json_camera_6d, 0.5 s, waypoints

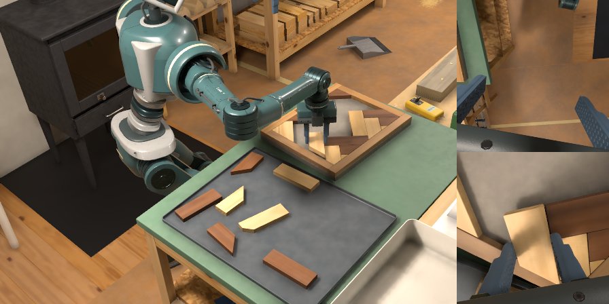R 264 -40 1728, 8 78 62, 100 -3 -9, 43. L 124 -499 1931, 9 78 62, -48 -51 71, 110. Base. Camera 1125, -9 -78 -62
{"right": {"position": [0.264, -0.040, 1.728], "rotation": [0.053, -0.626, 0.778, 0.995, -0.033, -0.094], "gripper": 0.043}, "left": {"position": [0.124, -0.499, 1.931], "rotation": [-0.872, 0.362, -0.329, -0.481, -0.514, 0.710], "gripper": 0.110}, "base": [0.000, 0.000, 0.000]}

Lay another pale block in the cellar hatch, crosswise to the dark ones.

{"right": {"position": [0.267, -0.030, 1.731], "rotation": [0.054, -0.621, 0.782, 0.995, -0.029, -0.091], "gripper": 0.038}, "left": {"position": [0.124, -0.499, 1.931], "rotation": [-0.872, 0.362, -0.329, -0.481, -0.514, 0.710], "gripper": 0.110}, "base": [0.000, 0.000, 0.000]}
